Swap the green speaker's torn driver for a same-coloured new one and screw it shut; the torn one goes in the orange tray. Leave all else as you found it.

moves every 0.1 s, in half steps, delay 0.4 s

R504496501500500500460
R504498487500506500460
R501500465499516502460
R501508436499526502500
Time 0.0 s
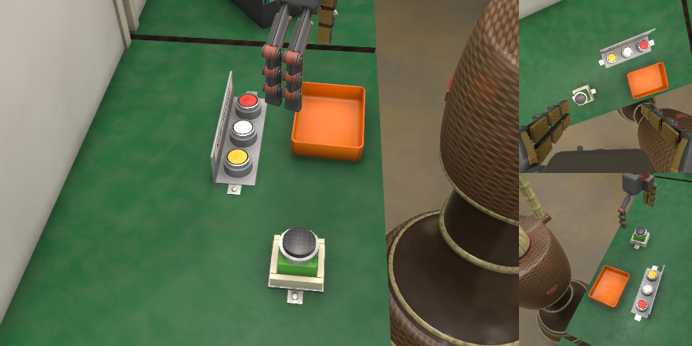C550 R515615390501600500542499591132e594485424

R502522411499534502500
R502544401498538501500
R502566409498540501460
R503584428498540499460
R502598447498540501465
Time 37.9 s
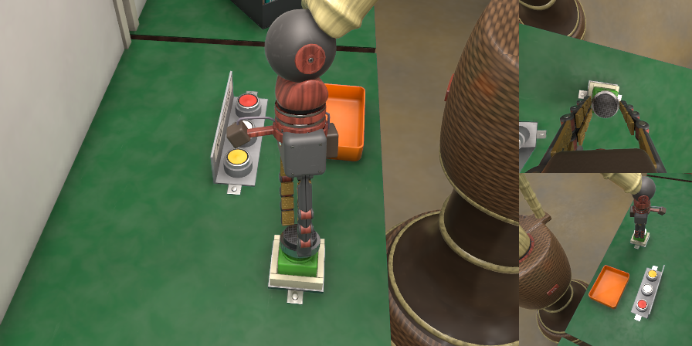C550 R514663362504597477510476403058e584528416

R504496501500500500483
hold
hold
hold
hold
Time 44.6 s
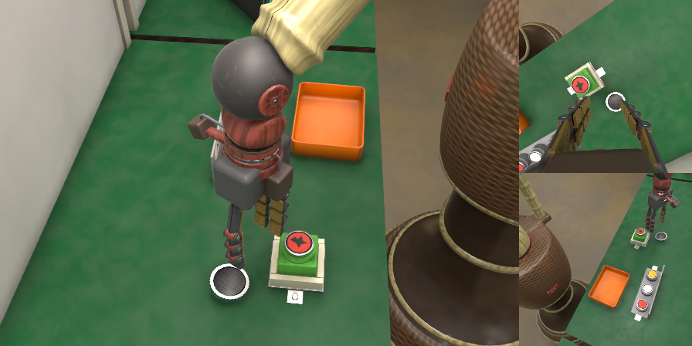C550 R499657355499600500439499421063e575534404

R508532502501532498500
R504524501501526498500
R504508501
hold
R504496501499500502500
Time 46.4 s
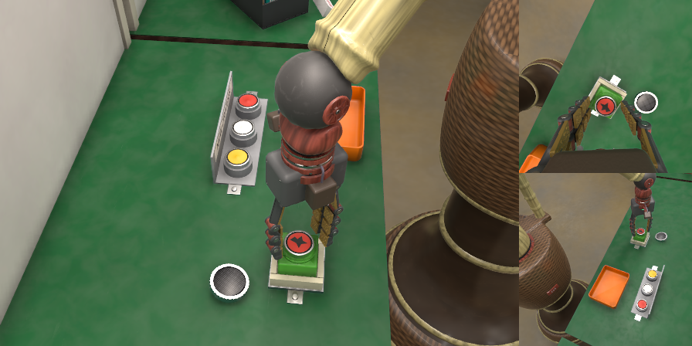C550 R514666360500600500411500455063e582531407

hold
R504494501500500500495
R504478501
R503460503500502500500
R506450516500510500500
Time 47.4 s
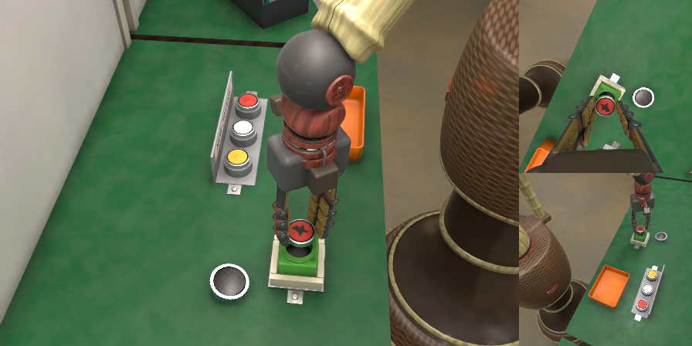C550 R514659361500600500409500459043e585528408

R525498604501540498500
R525500604502540501500
R525498604502540501500
R527496607502540501500
R527496607502540499500
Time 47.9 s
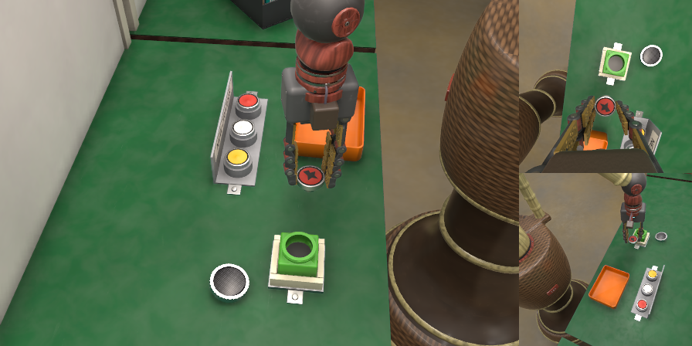C550 R519655385500600499400500491043e593521421

R525496606502540499500
R525498606502542499500
R525502604502542499500
R523516598502540499500e497494524
R520528584502538501500
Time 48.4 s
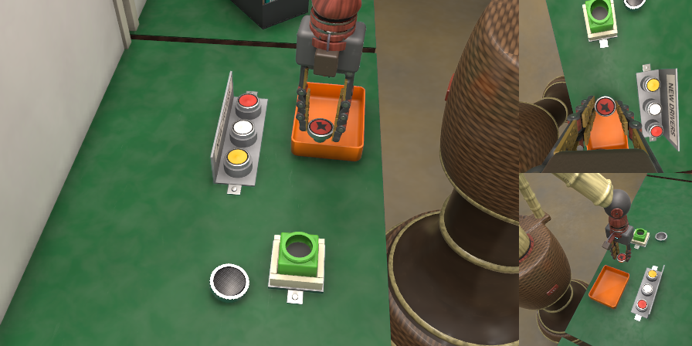C550 R525655412500600499404500527043e601516432

R514536554502534501500
R508534525502526501500
R502520507502514501500
R501504502502506501500
hold
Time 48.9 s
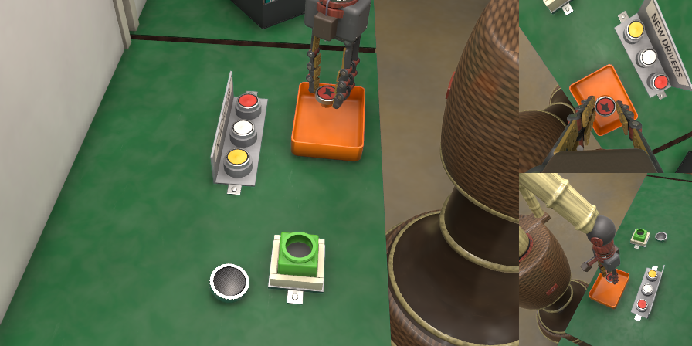C550 R530660436500600499419501559043e604514439

hold
R504514501500516500500
R502532501498532499500
R502546501498540499500
R500544500499540502500
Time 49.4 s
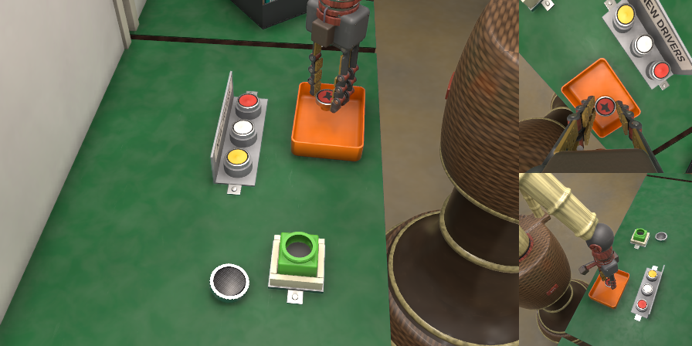C550 R531664438500600500425500567043e602516440

R504536501499540502500
R502522501499536502500
R504508501500524500500
hold
hold
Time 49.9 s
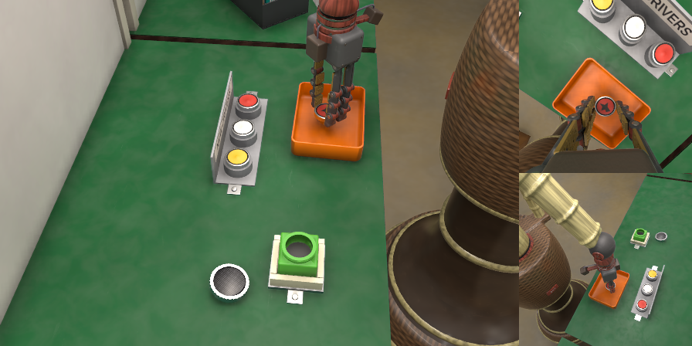C550 R531673438500600500447500585043e596521440

hold
R504500501500500500513
hold
hold
hold
hold
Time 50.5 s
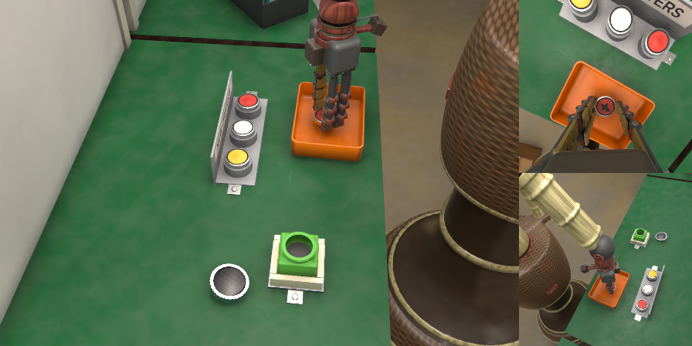C550 R531675438500600500460500592043e594522440

hold
R502486501
R502468501
R495446503500504500500
R486430505500512500500
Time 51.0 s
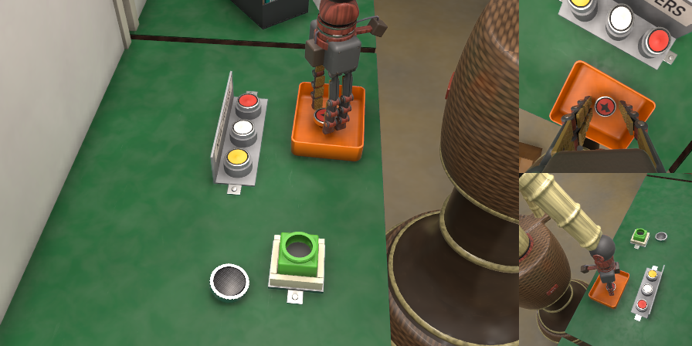C550 R531676438500600500460500592056e594523440

R463434513500520500500
R436456522500528500500
R411478529498534499500
R400492533498534499500
R400496531500534500500
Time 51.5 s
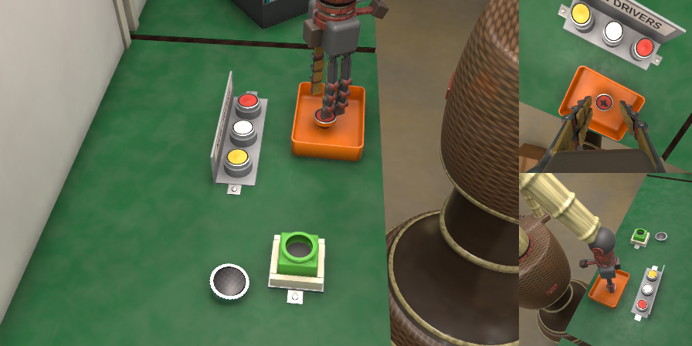C550 R529665438500600500465500594056e598518440

R407498530502534501500
R423498524501530502500
R447502519501526502500
R472504511501518502500
hold
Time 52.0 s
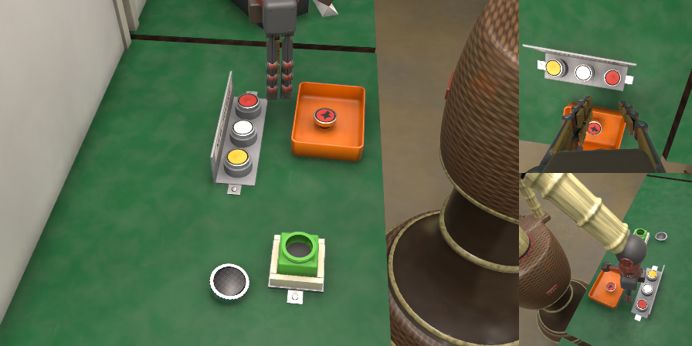C550 R505661445501600499494501600056e585521443

hold
R502496501499500502500
hold
hold
R500512500
